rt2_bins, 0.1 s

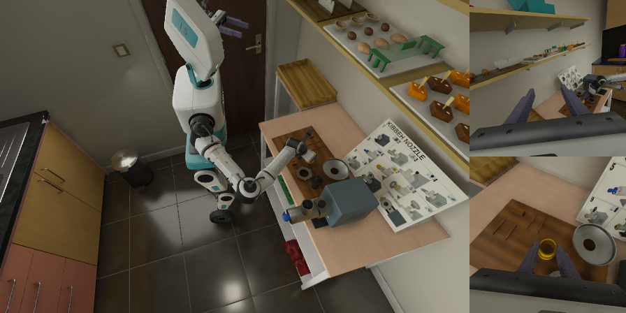R 572 -208 73, 49 31 -81, 54 -84 0, 43. L 281 270 523, 87 -47 -17, -49 -87 -6, 69. Base. Camera 224 -867 1075, -5 57 -82, 99 -6 -10

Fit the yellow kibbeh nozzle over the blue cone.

0 126 125 138 126 125 131 190 128 128 128 128 128 128 118 128 128 128
